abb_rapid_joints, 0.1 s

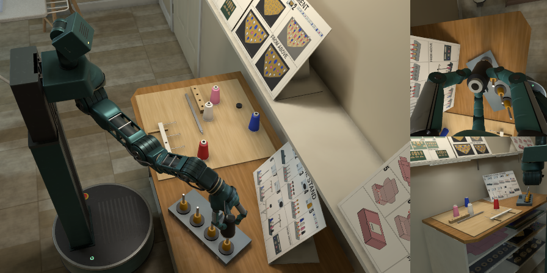R joints 63 82 42 23 -72 153, 448 -599 234, 19 -20 -96, -81 52 -27, 34, tips 0 -25 151, 22 13 152, -22 13 152. Torso joints 500. Base. Camera 119 -1258 1440, 22 64 -74, 96 -29 4
MoveAbsJ [62.7,82.0,41.7,22.9,-72.4,152.6], vmax, fine, tool0;
g_MoveTo 33.8;
Set_thumb [0.0,-24.9,151.2];
Set_index [21.7,12.6,151.9];
Set_middle [-22.1,12.8,152.0];
Set_torso [499.7];
Set_base [0.0,0.0,0.0];

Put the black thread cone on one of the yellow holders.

MoveAbsJ [62.6,81.7,41.9,22.9,-72.2,152.6], vmax, fine, tool0;
g_MoveTo 19.2;
Set_thumb [0.0,-12.3,145.8];
Set_index [2.7,4.6,142.9];
Set_middle [-3.1,1.8,142.1];
